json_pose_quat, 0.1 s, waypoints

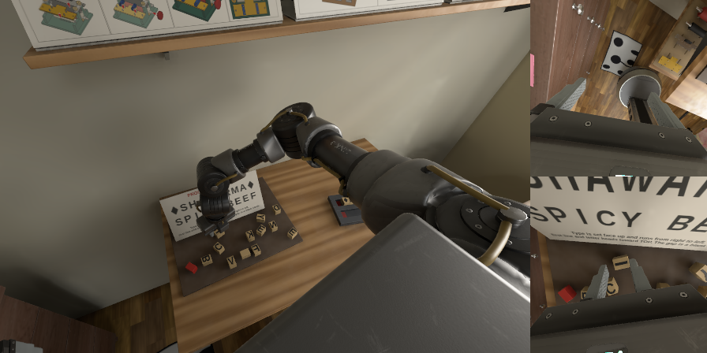R 532 -137 58, 22 3 -98, 11 -99 0, 38. L 399 345 204, 0 0 -100, 0 -100 0, 110. Base. Head -35 47. Camera 115 -45 744, 56 -39 -73, -57 -82 0
{"right": {"position": [0.532, -0.137, 0.058], "rotation": [0.007, -0.992, -0.057, -0.112], "gripper": 0.038}, "left": {"position": [0.399, 0.345, 0.204], "rotation": [0.000, 1.000, 0.000, 0.000], "gripper": 0.110}, "base": [0.000, 0.000, 0.000], "head": [-0.609, 0.823]}

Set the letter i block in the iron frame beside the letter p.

{"right": {"position": [0.532, -0.142, 0.042]}, "head": [-0.604, 0.823]}
